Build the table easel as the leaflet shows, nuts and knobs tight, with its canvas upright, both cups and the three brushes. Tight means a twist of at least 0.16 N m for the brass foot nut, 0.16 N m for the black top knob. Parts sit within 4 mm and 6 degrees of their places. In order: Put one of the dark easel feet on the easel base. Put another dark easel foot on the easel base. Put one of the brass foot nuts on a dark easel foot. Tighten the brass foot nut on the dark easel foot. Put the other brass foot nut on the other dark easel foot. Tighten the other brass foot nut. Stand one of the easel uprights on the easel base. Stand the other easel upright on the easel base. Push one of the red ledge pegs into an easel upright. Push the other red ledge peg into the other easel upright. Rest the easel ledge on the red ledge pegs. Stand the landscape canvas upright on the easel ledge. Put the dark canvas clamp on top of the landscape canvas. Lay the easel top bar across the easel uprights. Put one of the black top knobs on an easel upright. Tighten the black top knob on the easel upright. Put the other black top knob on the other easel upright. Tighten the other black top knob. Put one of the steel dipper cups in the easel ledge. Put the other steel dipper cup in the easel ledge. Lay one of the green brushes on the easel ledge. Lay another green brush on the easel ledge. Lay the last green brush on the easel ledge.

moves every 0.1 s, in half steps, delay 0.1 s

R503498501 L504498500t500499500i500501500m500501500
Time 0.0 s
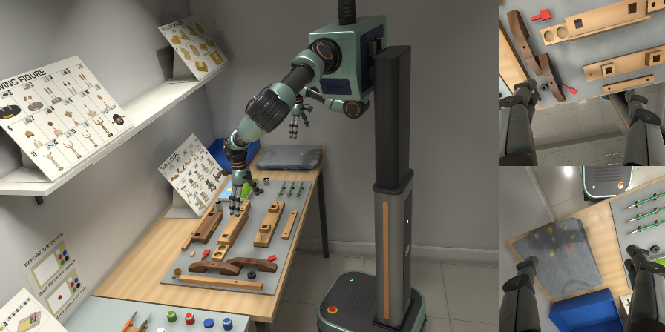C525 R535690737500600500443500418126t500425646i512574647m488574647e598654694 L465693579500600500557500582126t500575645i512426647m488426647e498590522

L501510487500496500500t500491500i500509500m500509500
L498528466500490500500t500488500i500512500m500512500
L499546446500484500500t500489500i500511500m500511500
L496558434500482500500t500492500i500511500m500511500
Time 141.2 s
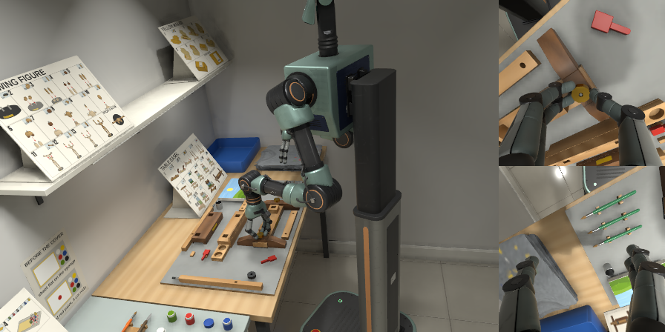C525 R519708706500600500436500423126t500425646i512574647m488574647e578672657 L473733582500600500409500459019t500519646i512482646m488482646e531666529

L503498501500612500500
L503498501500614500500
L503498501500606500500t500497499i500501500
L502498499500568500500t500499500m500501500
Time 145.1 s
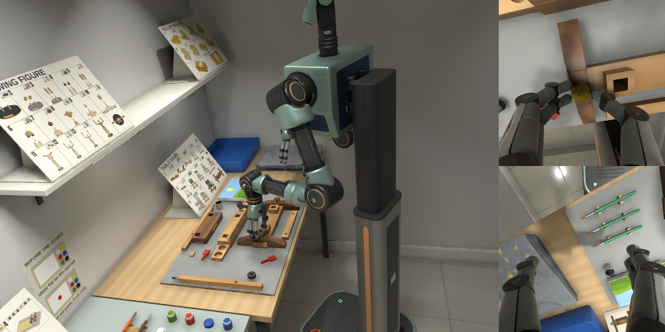C525 R519708706500600500436500423126t500425646i512574647m488574647e578672657 L473732583500600500543500590029t500524646i512477646m488477647e532666529

L499500498500386500500
L499500498500386500500
L502498499500394500500t500495500i500504500m500504500
L502498499500432500500t500494500m500505500
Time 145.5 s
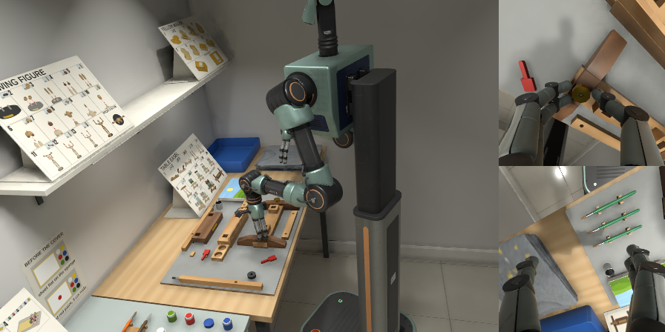C525 R519708706500600500436500423126t500425646i512574647m488574647e578672657 L473733583500600500455500589028t500523646i512478646m488478647e532666529

L502498499500472500500i500505500m500505500
Lt500499500i500500501m500501500
Lt500494498i500503499m500503499
Lt500489495i500507497m500507497
Lt500488495i500509497m500508497
Li500509497m500508497
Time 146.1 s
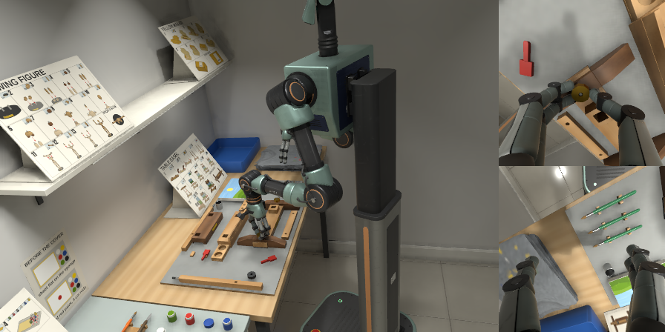C525 R519708706500600500436500423126t500425646i512574647m488574647e578672657 L473733583500600500445500583019t500518645i512482646m488483646e532666529

Lt500488496
Lm500508498
hold
L503498497500508500500
L503498497500546500500
L504498498500588500500t500489496i500508498m500506498
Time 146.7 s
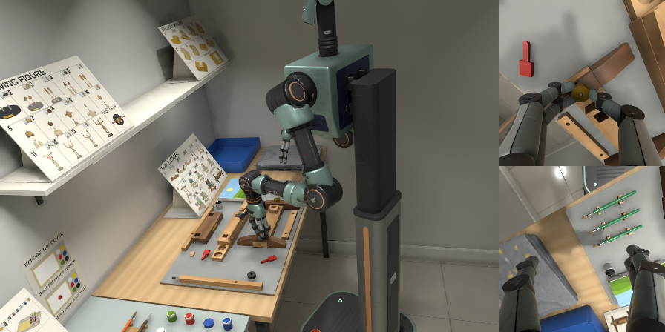C525 R519708706500600500436500423126t500425646i512574647m488574647e578672657 L473733583500600500446500584018t500518645i512482646m488484646e532666529

L504498498500608500500
L504498498500614500500t500490496i500507498m500505498
L504498498500612500500t500491497i500506498
L503498497501614502500m500504499
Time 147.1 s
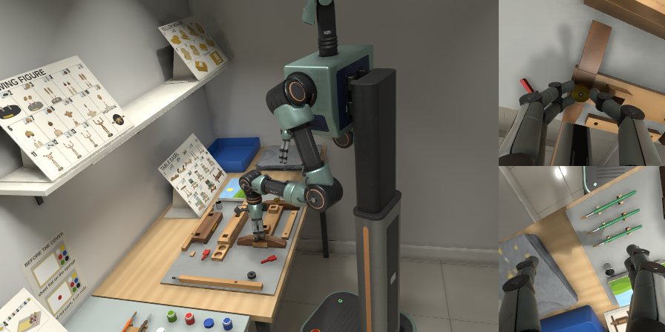C525 R519708706500600500436500423126t500425646i512574647m488574647e578672657 L473733583500600500515500599018t500518645i512482646m488484646e532666530

L503498497501614502500
L503498497500614500500
L503498497500614500500
L501498497500614500500
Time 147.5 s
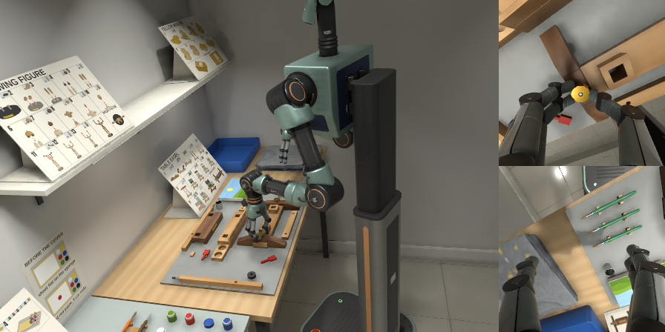C525 R519708706500600500436500423126t500425646i512574647m488574647e578672657 L474733582500600500588500547018t500518645i512481646m488483646e533666529

L501498497500614500500
L501498497500612500500t500493497
L501498497500612500500
L501498497500614500500
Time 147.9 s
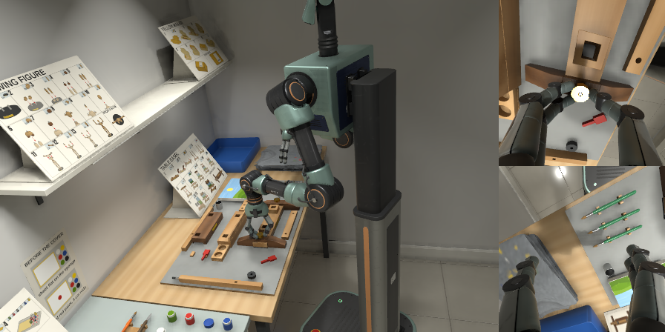C525 R519708706500600500436500423126t500425646i512574647m488574647e578672657 L474733582500600500594500467018t500518645i512481646m488483646e532666529

L501498497500614500500
L501498497500614500500
L502498499500616500500t500492497i500507498m500505498
L502498499500614500500
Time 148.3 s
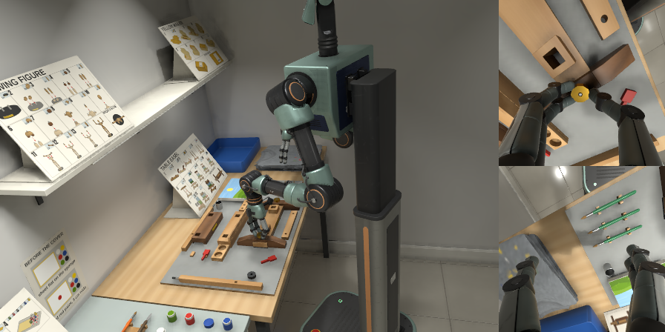C525 R519708706500600500436500423126t500425646i512574647m488574647e578672657 L473733582500600500549500413018t500518645i512481646m488483646e532666528

L502498499500614500500
L500498500500612500500m500506498
L502498499500612500500
L502498499500616500500
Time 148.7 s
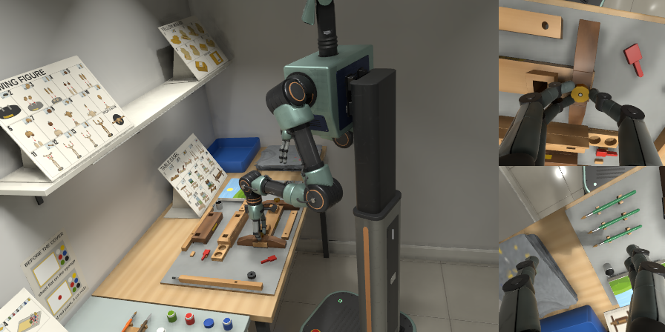C525 R519708706500600500436500423126t500425646i512574647m488574647e578672657 L473733582500600500469500405018t500518645i512482646m488483646e532666528

L502498499500612500500
L503498501500614500500
L503498501501616502500
L502496499501614502500
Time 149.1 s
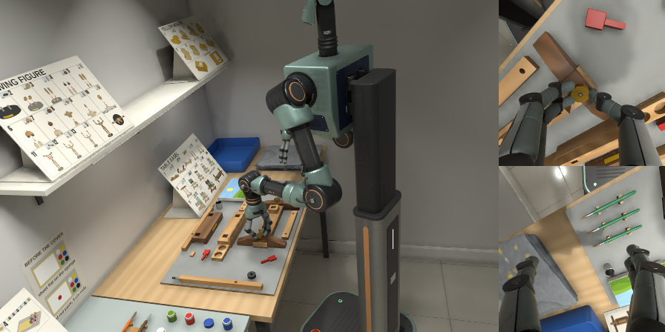C525 R519708706500600500436500423126t500425646i512574647m488574647e578672657 L473733582500600500409500459018t500518645i512482646m488483646e531666528

L504496498500612500500
L504498498498606501500t500493498i500505498m500504499
L502498499498568501500t500498499i500501499m500501499
L502498499500528500500t500501500i500499500m500499500
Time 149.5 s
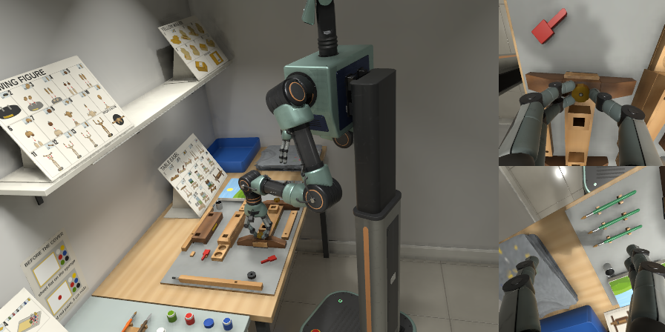C525 R519708706500600500436500423126t500425646i512574647m488574647e578672657 L473733582500600500407500537018t500518645i512482646m488484646e532666529

Lt500502500i500497500m500498500
Lt500503500i500496500m500496500
L502498499
Li500498500
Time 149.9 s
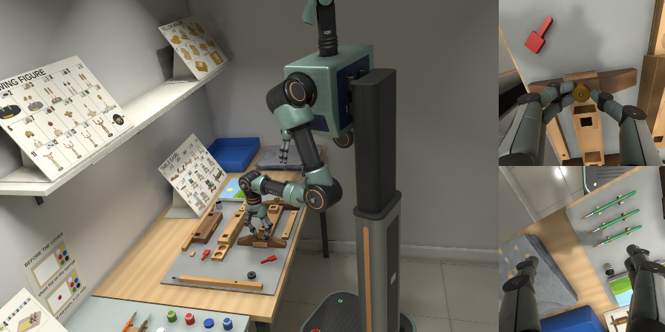C525 R519708706500600500436500423126t500425646i512574647m488574647e578672657 L473733582500600500412500548024t500521646i512479646m488481646e531666529

L502498499t500501500m500498500
Lt500501500
Lt500501500
Lt500501500
Lm500499501
hold
L502498499501492502500
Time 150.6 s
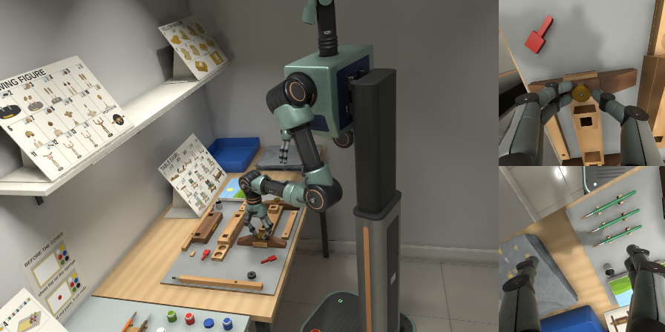C525 R519708706500600500436500423126t500425646i512574647m488574647e578672657 L473733582500600500412500548028t500523646i512478646m488478647e531666529

L502498499501454502500
L502498499500410500500
L501498497500388500500
L501498497500382500500
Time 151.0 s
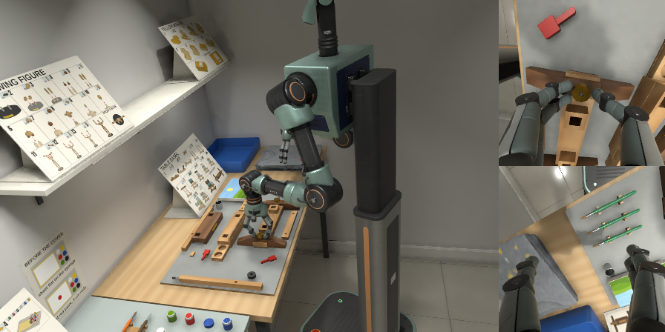C525 R519708706500600500436500423126t500425646i512574647m488574647e578672657 L473732582500600500400500507029t500524646i512478646m488477647e532666529

L501498497500382500500
L501498497500382500500
L502500499500382500500
L504500498500382500500
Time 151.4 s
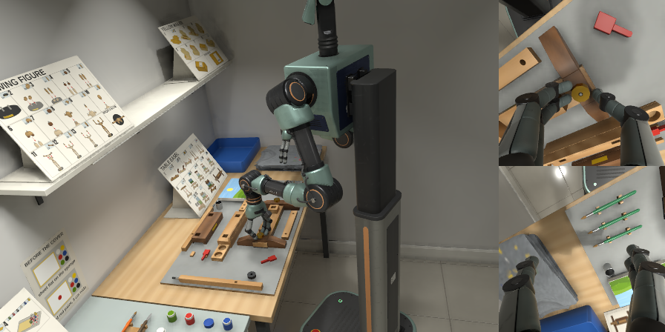C525 R519708706500600500436500423126t500425646i512574647m488574647e578672657 L473732582500600500429500429029t500524646i512478646m488477647e532666529

L504498498500384500500
L504498498500382500500
L504498498501382502500
L504498498501384502500
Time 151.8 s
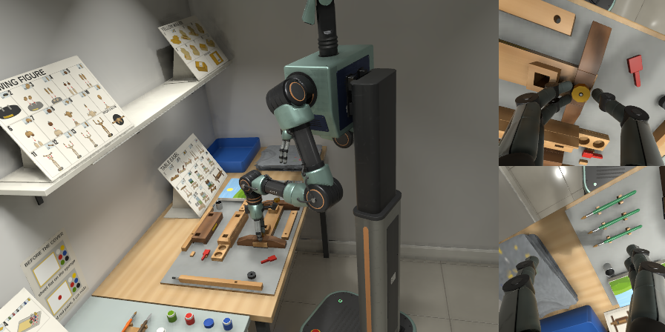C525 R519708706500600500436500423126t500425646i512574647m488574647e578672657 L473733582500600500508500400029t500524646i512478646m488477647e532666529

L504498498502384499500
L502498499502382499500
L502500499500382500500
L503500501500384500500
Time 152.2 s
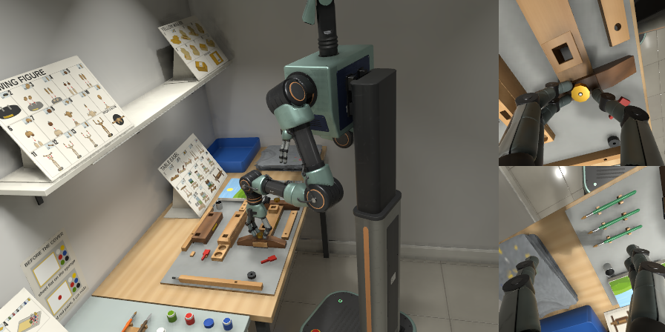C525 R519708706500600500436500423126t500425646i512574647m488574647e578672657 L473732582500600500580500440029t500524646i512478646m488477647e532666529

L503498501500384500500
L503498501501384502500
L501498502501380502500
L503498501500380500500
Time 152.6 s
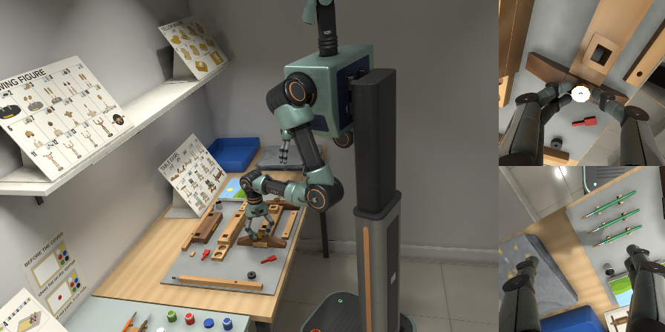C525 R519708706500600500436500423126t500425646i512574647m488574647e578672657 L474733583499600500595501531029t500524646i512478646m488477647e533666529

L500498500500382500500
L500498500500384500500
L500498500500382500500
L500498500500384500500
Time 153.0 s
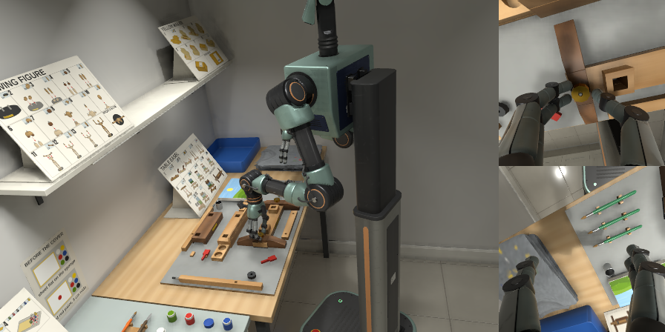C525 R519708706500600500436500423126t500425646i512574647m488574647e578672657 L473732583500600500549500587029t500524646i512478646m488477647e533666530

L499500498501382502500
L501500497501390502500t500496500i500503501m500505500
L501498497500430500500t500495500i500504501m500506500
L502498499500472500500t500495500i500504500
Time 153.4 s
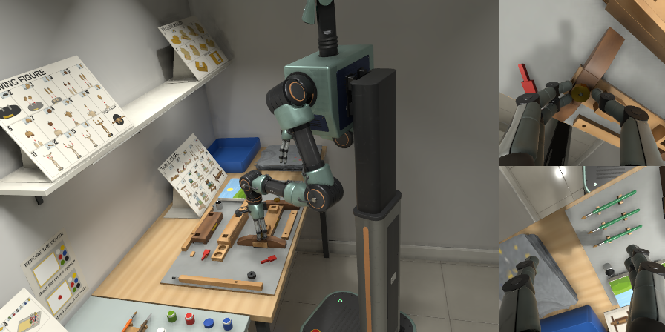C525 R519708706500600500436500423126t500425646i512574647m488574647e578672657 L473733583499600500471500596026t500522646i512479647m488479647e532666530

Lt500498499i500502499m500503499
Lt500493498i500505498m500505498
Lt500489496i500509497m500508497
Lt500489496m500508497
Li500509497m500509497
hold
Li500508498m500508498
Lm500507498
L502498499500508500500t500491497
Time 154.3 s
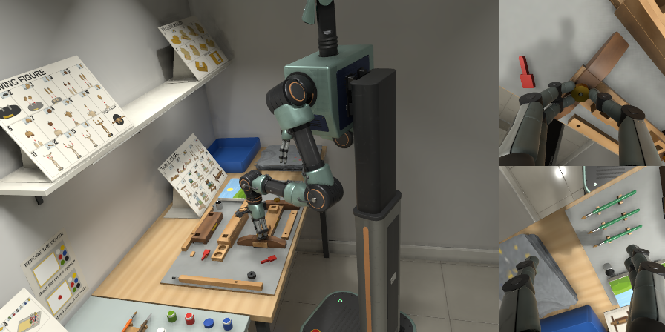C525 R519708706500600500436500423126t500425646i512574647m488574647e578672657 L473733583499600500466500594018t500518645i512482646m488483646e532666530

L502498499500548500500
L502498499502590499500t500492497i500507498m500506498
L504498498502610499500
L504498498500616500500
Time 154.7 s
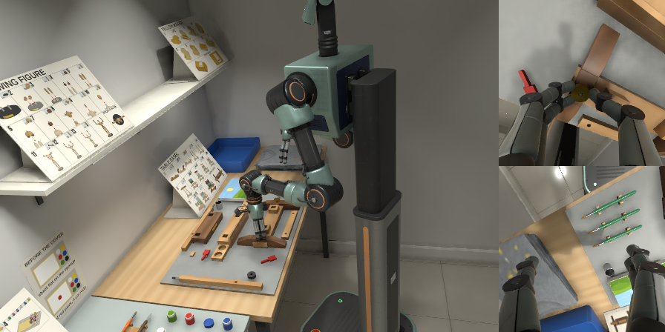C525 R519708706500600500436500423126t500425646i512574647m488574647e578672657 L473733583500600500508500600018t500518645i512482646m488483646e532666529

L504498498500620500500i500506498
L504498498500618500500t500493497
L503498497500618500500
L501498497500618500500m500505498
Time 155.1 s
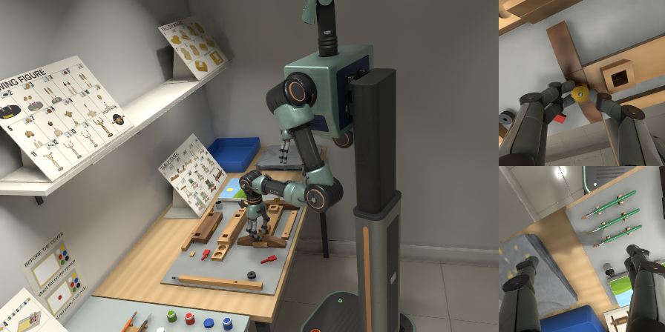C525 R519708706500600500436500423126t500425646i512574647m488574647e578672657 L474733583500600500581500559018t500518645i512482647m488483646e532666529

L501498497500618500500m500506498
L502498499500618500500t500492497i500507498
L501498497500618500500t500491497
L501498497502618499500m500507498
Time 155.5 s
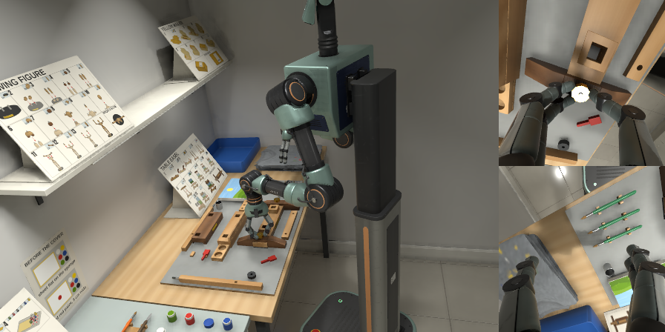C525 R519708706500600500436500423126t500425646i512574647m488574647e578672657 L474733582500600500599500488018t500518645i512482646m488484646e532666529

L501496497502616499500
L501496497500620500500
L502498499501620502500
L500498500500618500500
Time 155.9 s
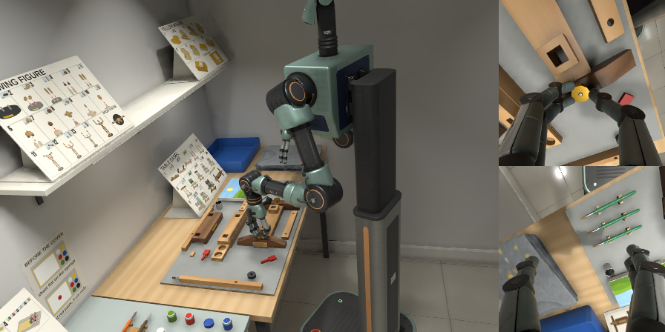C525 R519708706500600500436500423126t500425646i512574647m488574647e578672657 L473733582500600500547500412018t500518645i512482647m488484647e532666529

L500496500500618500500
L500498500500618500500t500493498i500506498m500506498
L500498500500620500500m500505498
L502498499500618500500t500495499i500504499m500503499
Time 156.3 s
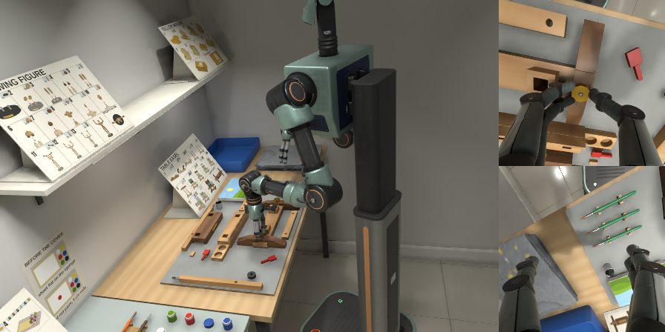C525 R519708706500600500436500423126t500425646i512574647m488574647e578672657 L473733582500600500474500403018t500518645i512482646m488484646e532666529

L502498499500616500500m500502499
L504498498500612500500
L505498496500586500500
L505498496500558500500t500494498i500507498
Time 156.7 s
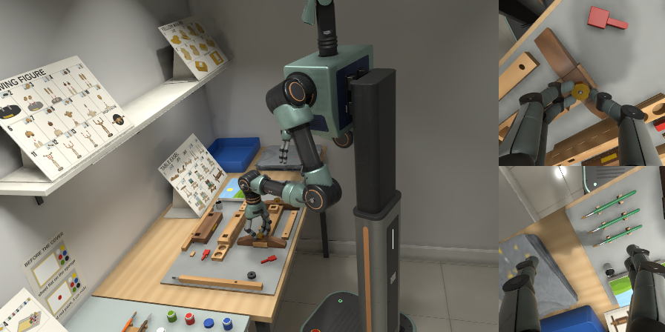C525 R519708706500600500436500423126t500425646i512574647m488574647e578672657 L473733583500600500411500455019t500518646i512481647m488484646e531666529

L502498499500542500500t500496499i500504499m500501500
L502500499500540500500i500502499
L502500499500540500500t500496498m500502499
L502498499500538500500i500503499
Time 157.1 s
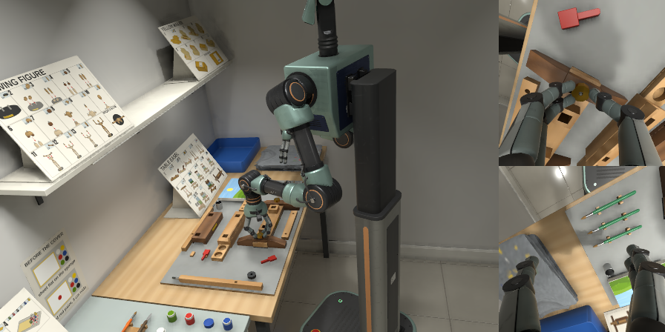C525 R519708706500600500436500423126t500425646i512574647m488574647e578672657 L473732583500600500400500493019t500519646i512482647m488483647e531666529

L501498497500538500500t500495498
L501498497500490500500t500494498i500504499
Lm500503499
Lm500504499
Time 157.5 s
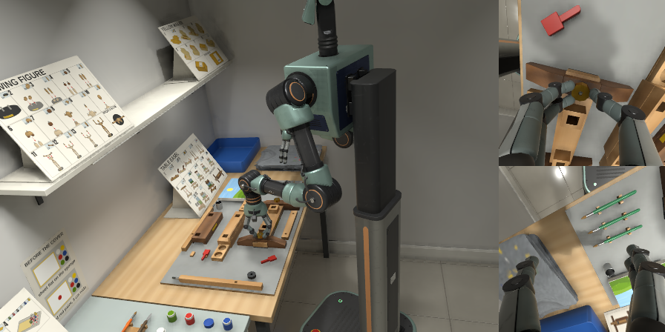C525 R519708706500600500436500423126t500425646i512574647m488574647e578672657 L473732583500600500400500505020t500519645i512482647m488482646e531666529

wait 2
Lt500497499i500502499m500503499
Lt500499500i500501500m500501500
Lt500501500i500499500m500499500
Lt500503500i500497500m500497500
Lt500504500i500496500m500496500
Li500496500m500496500
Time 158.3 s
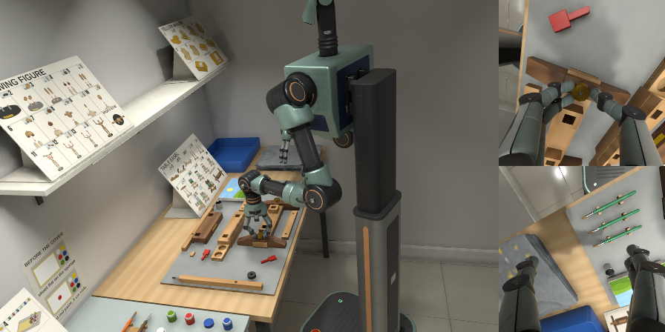C525 R519708706500600500436500423126t500425646i512574647m488574647e578672657 L473732583500600500400500499025t500522646i512480647m488480647e531666529

hold
Lt500501500
hold
Lt500501500
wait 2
L504500498500462500500
L505502496501424502500
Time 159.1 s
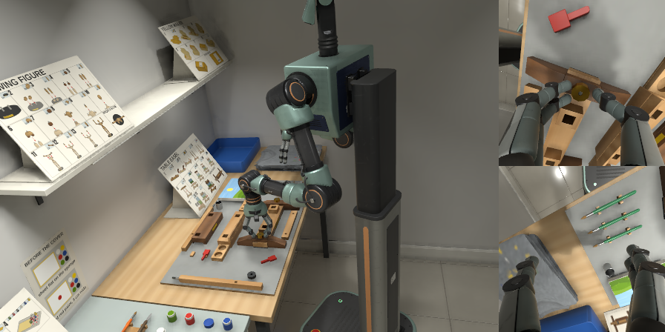C525 R519708706500600500436500423126t500425646i512574647m488574647e578672657 L473732583500600500400500497030t500524646i512477647m488477647e531666529

L505502496500408500500
L503500497500410500500
L500498500500444500500
Lt500495500i500505500m500504500
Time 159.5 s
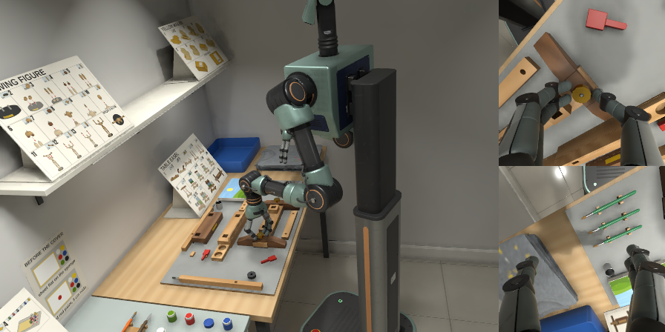C525 R519708706500600500436500423126t500425646i512574647m488574647e578672657 L473733582500600501417500444030t500524646i512477647m488477647e532666528

L502498499t500494500m500505500
Lt500494500i500506500m500505500
Lt500499500i500506500m500505500
Li500506500m500505500
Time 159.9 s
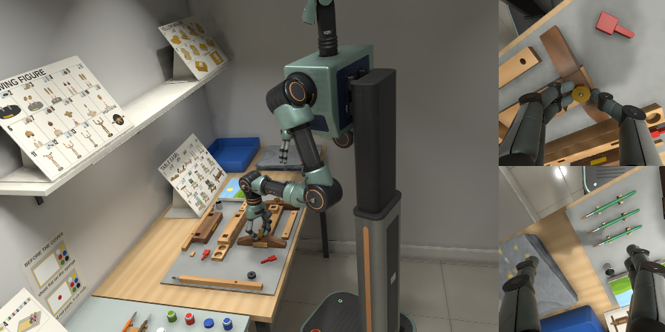C525 R519708706500600500436500423126t500425646i512574647m488574647e578672657 L473733582500600501423500436022t500520646i512481647m488481647e532666528

Lt500494498i500503499m500503499
Lt500484494i500509496m500509496
Lt500476490i500515494m500515494
Lt500475488i500517493m500517493
Li500517493m500518493
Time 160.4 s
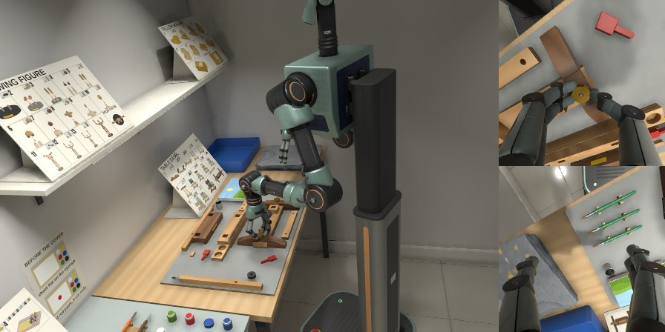C525 R519708706500600500436500423126t500425646i512574647m488574647e578672657 L473733582500600500423500436018t500518645i512484647m488483646e532666528

hold
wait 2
L503498501498504501500
L501496502498510501500
L501496502500512500500
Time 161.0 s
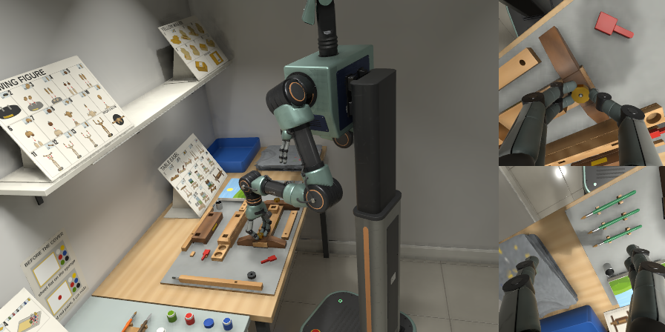C525 R519708706500600500436500423126t500425646i512574647m488574647e578672657 L473733582500600500421500438017t500518645i512484647m488483646e532666529

L501498502500512500500
L503498501501514502500
L503496501501514502500
L503496501500512500500
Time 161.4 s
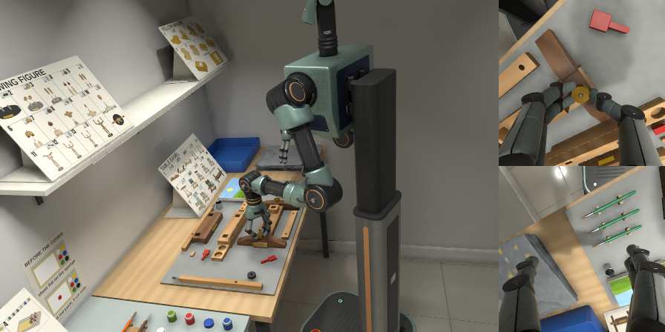C525 R519708706500600500436500423126t500425646i512574647m488574647e578672657 L473733582500600500416500445017t500518645i512484647m488483646e532666529

L503498501500512500500
L503498501500514500500
L503496501500514500500i500519492m500517493
L503496501500514500500
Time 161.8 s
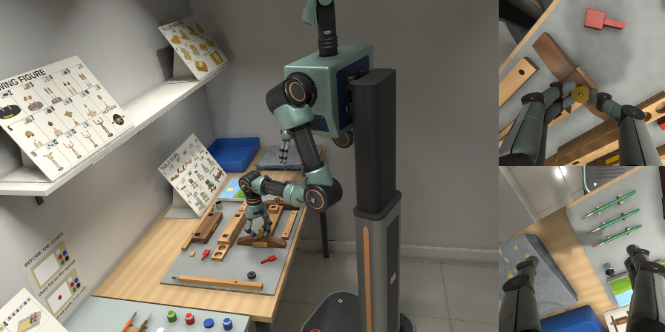C525 R519708706500600500436500423126t500425646i512574647m488574647e578672657 L473733582500600500412500452017t500518645i512483647m488484646e532666529

L502498499500514500500
L502498499500512500500
L504496498500512500500
L503498497501512502500
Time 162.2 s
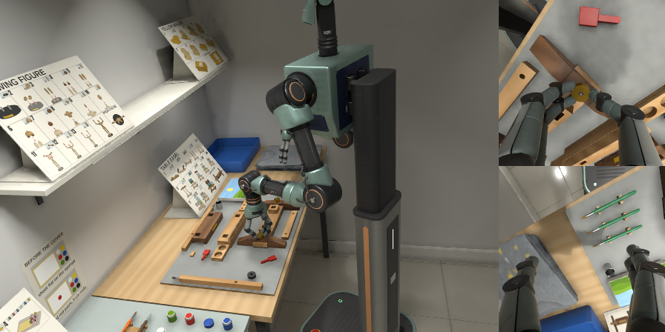C525 R519708706500600500436500423126t500425646i512574647m488574647e578672657 L473733583500600500409500460017t500518645i512483647m488485646e531666529

L503498497501512502500
L503496497500512500500
L501498497500512500500t500478490i500521491m500514494
L501498497498512501500
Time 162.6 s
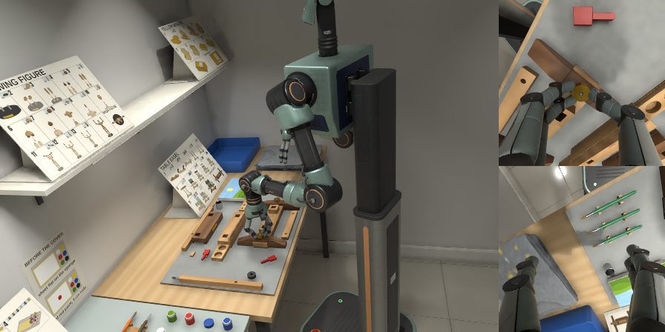C525 R519708706500600500436500423126t500425646i512574647m488574647e578672657 L473733583500600500405500468016t500517645i512482647m488486646e532666529

L501496497498514501500
L501498497500514500500
L501498497500514500500
L501496497500512500500
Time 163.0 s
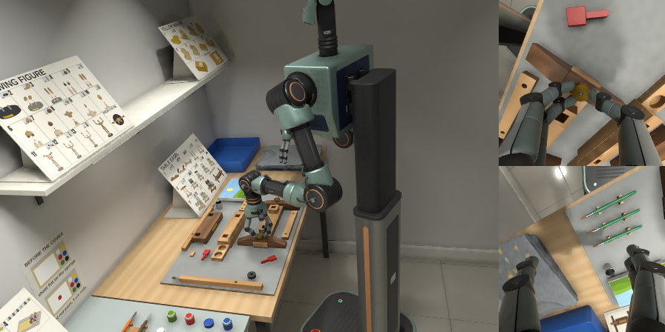C525 R519708706500600500436500423126t500425646i512574647m488574647e578672657 L473733583500600500403500477016t500517645i512482647m488486646e532666530

L501498497500512500500
L501498497500512500500
L503496497500514500500
L503498497500514500500
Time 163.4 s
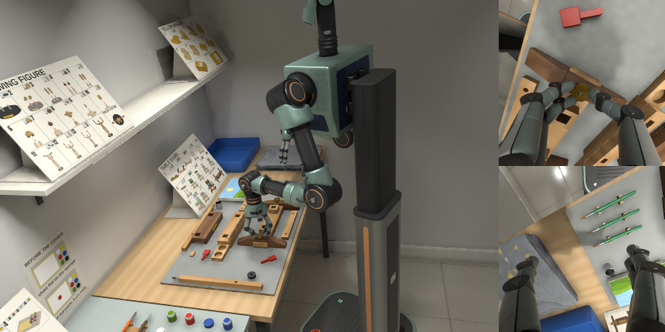C525 R519708706500600500436500423126t500425646i512574647m488574647e578672657 L473733583500600500401500484016t500517645i512482647m488486646e532666530

L501498497500512500500
L502496499500510500500
Li500522491
L503498497501506502500
